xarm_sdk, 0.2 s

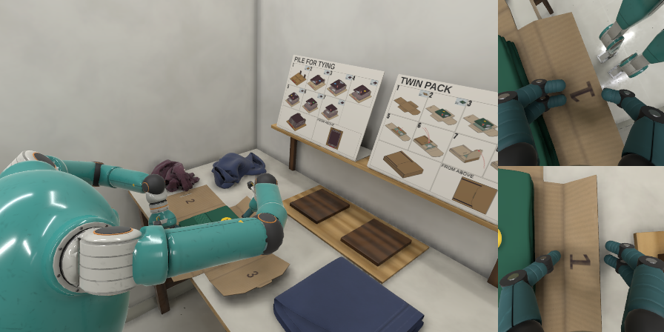R 653 -35 25, 28 42 -86, 95 -23 20, 65, tips 0 -39 143, 12 43 145, -12 43 145. L 314 41 6, -14 -41 -90, -77 62 -16, 47, tips 0 37 131, 12 -28 130, -12 -27 130. Base. Camera -79 -715 757, 63 62 -47, 70 -72 -1
right.set_servo_cartesian([653.4, -35.5, 24.8, 166.9, -27.7, 82.8])
right.set_gripper_position(439)
right.move_thumb(0.0, -39.1, 143.1)
right.move_index(11.5, 43.4, 145.3)
right.move_middle(-11.5, 43.0, 145.2)
left.set_servo_cartesian([314.3, 40.8, 6.3, -169.8, -24.0, -132.8])
left.set_gripper_position(319)
left.move_thumb(0.0, 36.9, 131.2)
left.move_index(11.5, -27.8, 129.8)
left.move_middle(-11.5, -27.4, 129.8)
base.move(0.0, 0.0, 0.0)

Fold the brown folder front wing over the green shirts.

right.set_servo_cartesian([654.3, -37.2, 10.9, 165.6, -26.8, 83.3])
right.set_gripper_position(489)
right.move_thumb(0.0, -47.1, 145.1)
right.move_index(11.5, 43.3, 145.4)
right.move_middle(-11.5, 42.9, 145.3)
left.set_servo_cartesian([322.9, 39.4, 13.3, -169.3, -23.6, -133.0])
left.set_gripper_position(232)
left.move_thumb(0.0, 29.9, 129.2)
left.move_index(11.5, -30.1, 130.3)
left.move_middle(-11.5, -30.2, 130.3)
